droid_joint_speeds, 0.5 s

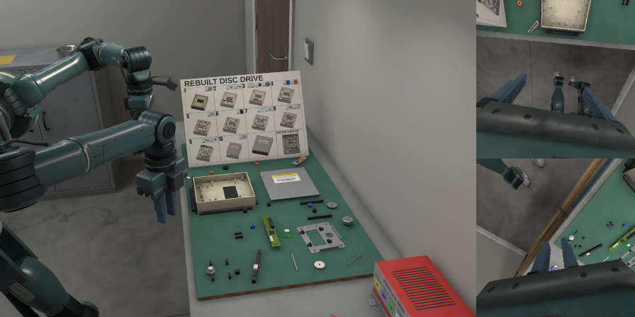R joints 108 22 -106 83 -72 83 -91, 506 -86 191, -1 0 -100, 53 85 0, 22. L joints 109 56 -94 111 -76 97 -124, 413 238 239, 0 0 -100, 0 -100 0, 110. Torso joints 408. Base. Camera 674 -916 762, -1 88 -47, 100 -1 -3

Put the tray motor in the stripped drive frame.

[-0.37, -0.27, -0.12, -0.66, -0.11, -0.20, 0.30, 0.80, 0.00, 0.00, 0.00, 0.00, 0.00, 0.00, 0.00, 0.00, 0.000, 0.000, 0.000, 0.000]
